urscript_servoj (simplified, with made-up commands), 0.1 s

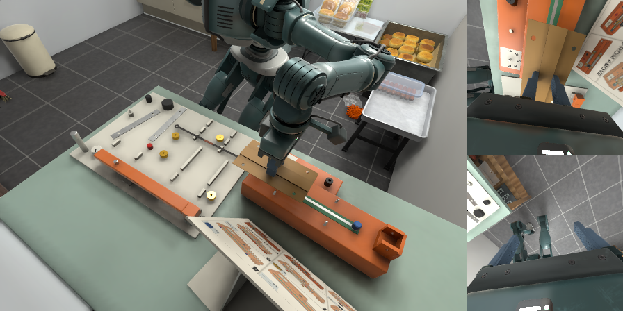R joints 147 49 -116 110 -50 97 -125, 357 -214 268, 0 0 -100, 0 -100 0, 110. L joints 87 87 -69 88 -90 107 -73, 374 551 135, 0 -1 -100, 96 28 0, 27. Torso joints 253. Base. Camera 649 726 561, -41 -46 -79, -77 64 2
right: servoj([2.5658, 0.8472, -2.0181, 1.9193, -0.8760, 1.6923, -2.1749])
right: rq_move(0)
left: servoj([1.5184, 1.5126, -1.2123, 1.5297, -1.5739, 1.8740, -1.2742])
left: rq_move(194)
set_torso([0.253])
set_base([0.000, 0.000, 0.0000])

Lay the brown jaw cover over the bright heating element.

left: servoj([1.4830, 1.5747, -1.2178, 1.4411, -1.5976, 1.8301, -1.4384])
left: rq_move(202)
set_base([0.000, 0.000, -0.0002])
